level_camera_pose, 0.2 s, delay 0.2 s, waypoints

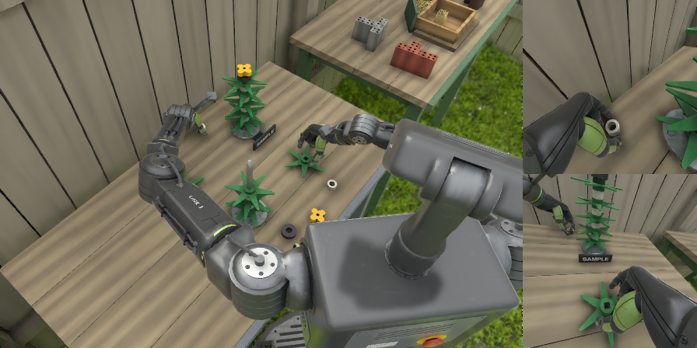R 156 925 774, -38 91 -16, -37 1 93, 39, tips 15 10 125, 15 83 126, 6 43 74, -10 40 66, -22 39 60. L -174 952 903, 34 92 19, 51 -1 -86, 25, tips 15 -19 124, 15 -75 125, 7 -43 74, -10 -40 66, -22 -39 59. Base. Camera 1730, 2 80 60, 100 -2 0
R539731444462591484463501593039t500500500i500500500m500500500r500500500l500500500 L457738476534592519551499414025t500500500i500500500m500500500r500500500l500500500 B500500500

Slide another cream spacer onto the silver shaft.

R539731443462591484463501593039r500500499 L456739476534592520551500414019t500495500i500505500m500500499r500500499
